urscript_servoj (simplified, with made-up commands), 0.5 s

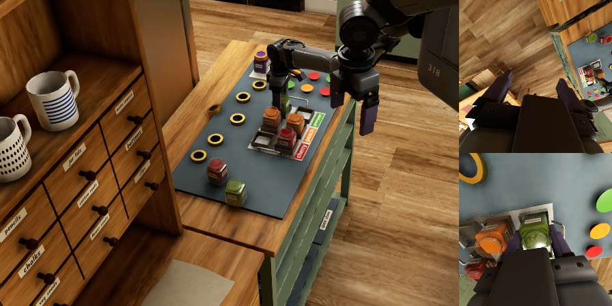R joints 1 26 83 51 -8 -77 -26, 95 -761 73, 0 0 -100, -77 -64 0, 55. L joints 152 1 -115 115 -38 45 -147, 316 -54 583, 0 0 -100, 0 -100 0, 94. Torso joints 695. Base. Camera 887 691 1333, -27 -69 -67, -90 43 -8
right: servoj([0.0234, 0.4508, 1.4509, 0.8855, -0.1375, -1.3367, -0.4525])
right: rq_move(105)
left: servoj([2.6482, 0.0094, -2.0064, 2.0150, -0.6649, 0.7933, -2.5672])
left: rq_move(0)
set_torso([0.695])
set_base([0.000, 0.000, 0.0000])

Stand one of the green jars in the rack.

right: servoj([0.0227, 0.4605, 1.4365, 0.8543, -0.1295, -1.3173, -0.4486])
right: rq_move(64)
set_base([0.000, 0.000, 0.0002])
